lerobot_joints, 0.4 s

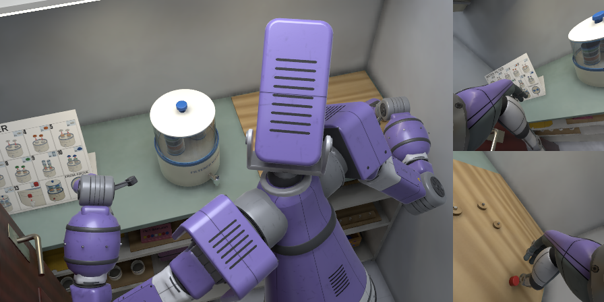R joints -24 30 57 105 48 -59 -21, 190 -622 90, -8 -24 -97, 95 -32 0, 28, tips 15 26 124, 23 68 125, 7 68 125, -10 40 66. L joints 42 55 -8 131 52 -96 33, 426 266 280, 0 1 -100, -100 10 0, 96, tips 15 13 123, 21 -106 124, 4 -106 125, -13 -107 122. Torso joints 496. Base. Camera -299 445 1307, 48 -40 -78, -67 -74 -3
{"right_j1.pos": -23.7, "right_j2.pos": 30.0, "right_j3.pos": 57.4, "right_j4.pos": 104.8, "right_j5.pos": 48.2, "right_j6.pos": -58.7, "right_j7.pos": -21.4, "right_grip.pos": 29, "right_thumb_x.pos": 15.0, "right_thumb_y.pos": 25.7, "right_thumb_z.pos": 124.0, "right_index_x.pos": 23.2, "right_index_y.pos": 68.2, "right_index_z.pos": 125.1, "right_middle_x.pos": 6.7, "right_middle_y.pos": 68.4, "right_middle_z.pos": 124.8, "right_ring_x.pos": -10.0, "right_ring_y.pos": 40.3, "right_ring_z.pos": 66.3, "left_j1.pos": 41.6, "left_j2.pos": 54.6, "left_j3.pos": -7.8, "left_j4.pos": 131.3, "left_j5.pos": 52.4, "left_j6.pos": -95.8, "left_j7.pos": 32.6, "left_grip.pos": 100, "left_thumb_x.pos": 14.9, "left_thumb_y.pos": 12.7, "left_thumb_z.pos": 122.7, "left_index_x.pos": 20.8, "left_index_y.pos": -106.0, "left_index_z.pos": 123.9, "left_middle_x.pos": 4.0, "left_middle_y.pos": -106.5, "left_middle_z.pos": 125.2, "left_ring_x.pos": -12.5, "left_ring_y.pos": -106.9, "left_ring_z.pos": 121.6, "t1.pos": 496.3, "forward.pos": 0.0, "left.pos": 0.0, "turn_left.pos": 0.0}

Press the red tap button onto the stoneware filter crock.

{"right_j1.pos": -22.8, "right_j2.pos": 29.7, "right_j3.pos": 56.2, "right_j4.pos": 97.9, "right_j5.pos": 49.1, "right_j6.pos": -53.4, "right_j7.pos": -25.9, "right_grip.pos": 29, "right_thumb_x.pos": 15.1, "right_thumb_y.pos": 25.8, "right_thumb_z.pos": 124.0, "right_index_x.pos": 23.7, "right_index_y.pos": 68.5, "right_index_z.pos": 125.1, "right_middle_x.pos": 6.6, "right_middle_y.pos": 68.6, "right_middle_z.pos": 124.8, "right_ring_x.pos": -10.0, "right_ring_y.pos": 40.3, "right_ring_z.pos": 66.4, "left_j1.pos": 41.6, "left_j2.pos": 54.7, "left_j3.pos": -7.8, "left_j4.pos": 131.3, "left_j5.pos": 52.4, "left_j6.pos": -95.8, "left_j7.pos": 32.6, "left_grip.pos": 100, "left_thumb_x.pos": 14.9, "left_thumb_y.pos": 12.6, "left_thumb_z.pos": 122.7, "left_index_x.pos": 20.8, "left_index_y.pos": -105.9, "left_index_z.pos": 123.9, "left_middle_x.pos": 4.0, "left_middle_y.pos": -106.2, "left_middle_z.pos": 125.3, "left_ring_x.pos": -12.6, "left_ring_y.pos": -106.9, "left_ring_z.pos": 121.5, "t1.pos": 496.3, "forward.pos": 0.0, "left.pos": 0.1, "turn_left.pos": 0.0}
